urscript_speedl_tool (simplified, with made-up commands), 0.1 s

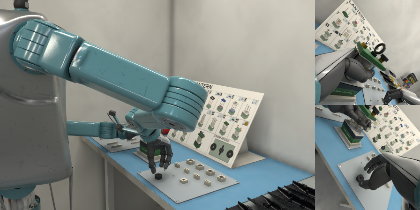R 6 412 948, 0 100 0, 62 0 78, 35, tips 15 22 125, 24 72 125, 6 72 126. L -5 353 1124, 60 1 -80, -80 2 -60, 8, tips 21 -37 122, 24 -66 124, 7 -54 122. Base. Camera 455, 0 21 98, 100 -1 0

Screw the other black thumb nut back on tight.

right: speedl(in_tool([0.000, 0.000, 0.000, 0.00, 0.00, 0.00]), a=5)
right: rq_move(161)
right: set_thumb([0.000, 0.000, 0.000])
right: set_index([0.000, 0.000, 0.000])
right: set_middle([0.000, 0.000, 0.000])
left: speedl(in_tool([0.000, 0.000, 0.000, 0.00, 0.00, 0.00]), a=5)
left: rq_move(255)
left: set_thumb([0.000, 0.000, 0.000])
left: set_index([0.000, 0.000, 0.000])
left: set_middle([0.000, 0.000, 0.000])
set_base([0.000, 0.000, 0.00])
